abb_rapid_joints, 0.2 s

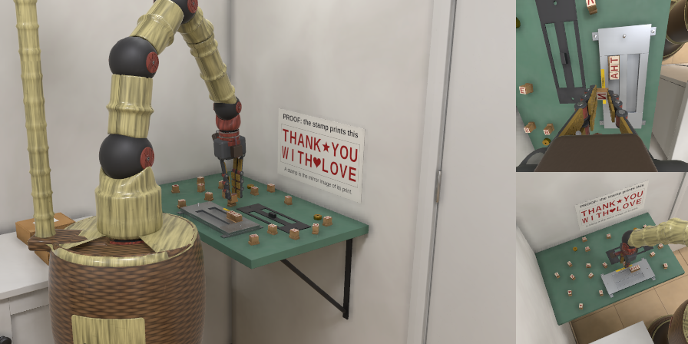R joints 22 11 34 99 -2 32 120, 521 -201 86, 6 -5 -100, -64 76 -7, 21. Torso joints 257. Camera -1448 -416 723, 96 7 -28, 7 -100 1
MoveAbsJ [21.7,11.4,33.6,99.1,-2.4,31.8,120.3], vmax, fine, tool0;
g_MoveTo 21.1;
Set_torso [256.6];

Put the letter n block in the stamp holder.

MoveAbsJ [21.4,9.2,34.7,102.2,-2.0,30.6,119.8], vmax, fine, tool0;
g_MoveTo 10.2;
